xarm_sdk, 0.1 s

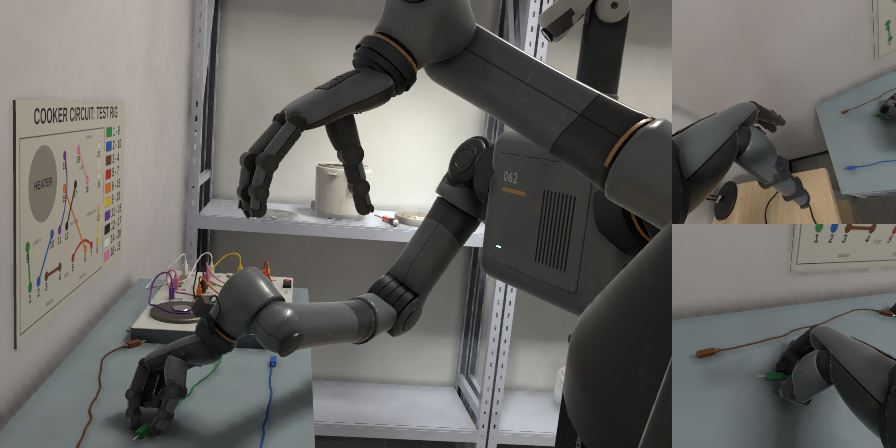R 658 -101 14, 32 41 -85, 61 -78 -15, 6, tips 16 30 124, 25 62 124, 6 43 75, -13 40 67. L 546 184 372, 0 0 -100, -100 0 0, 96, tips 17 13 122, 29 -106 123, 6 -107 125, -18 -107 121. Base. Camera 769 811 468, -37 -91 -17, -93 36 8
right.set_servo_cartesian([658.4, -101.0, 14.0, -170.3, -29.9, 33.2])
right.set_gripper_position(53)
right.move_thumb(16.2, 30.3, 123.5)
right.move_index(24.9, 62.1, 124.4)
right.move_middle(5.6, 43.4, 74.7)
right.move_ring(-13.1, 40.3, 66.7)
left.set_servo_cartesian([546.5, 183.8, 372.5, -180.0, 0.0, -90.0])
left.set_gripper_position(850)
left.move_thumb(16.9, 12.7, 121.9)
left.move_index(29.1, -106.0, 123.5)
left.move_middle(5.6, -106.9, 124.6)
left.move_ring(-18.0, -107.0, 121.0)
base.move(0.0, 0.0, 0.0)

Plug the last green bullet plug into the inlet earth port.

right.set_servo_cartesian([657.8, -101.6, 11.1, -170.2, -29.8, 33.1])
right.set_gripper_position(55)
right.move_thumb(17.2, 30.2, 123.5)
right.move_index(24.9, 62.9, 125.5)
right.move_middle(5.6, 44.3, 73.9)
right.move_ring(-13.1, 40.3, 66.8)
left.set_servo_cartesian([547.0, 183.7, 372.2, -180.0, 0.0, -90.0])
